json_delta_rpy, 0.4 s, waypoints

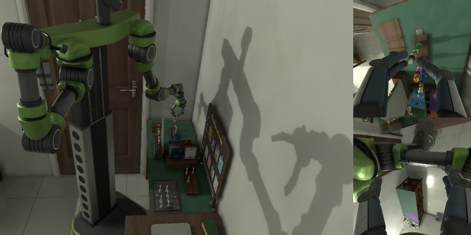R 188 -403 1703, -23 36 -90, 56 -71 -42, 126, tips 0 -75 146, 12 74 147, -12 74 147. L 49 713 890, -23 -11 -97, 88 39 -25, 18, tips 0 18 146, 12 -17 147, -12 -16 147. Base. Camera 1021 -940 2165, -42 71 -56, 83 55 9

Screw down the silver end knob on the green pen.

{"right": {"position": {"x": 0.0, "y": 0.1, "z": 0.0}, "rotation": {"roll": 0.1, "pitch": 0.0, "yaw": 0.0}}, "left": {"position": {"x": -1.8, "y": 2.8, "z": -0.7}, "rotation": {"roll": 0.2, "pitch": -0.3, "yaw": 51.6}, "thumb": {"thumb_x": 0.0, "thumb_y": -0.1, "thumb_z": -0.2}, "index": {"index_x": 0.0, "index_y": -0.5, "index_z": -0.3}, "middle": {"middle_x": 0.0, "middle_y": -0.7, "middle_z": -0.1}}}
